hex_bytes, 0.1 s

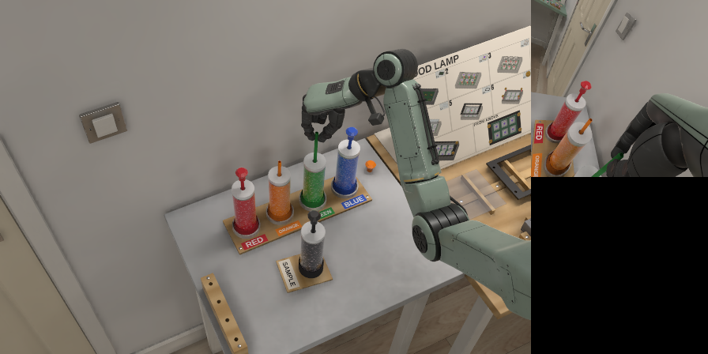R 93 1074 957, -10 99 1, -96 -10 26, 0, tips 19 45 149, 22 67 151, 8 54 78, -13 51 70. Camera 1339, -2 79 61, 100 2 0

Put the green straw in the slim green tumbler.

8077ED8947EF7F97FAFEE800800800800800800800800800800800800
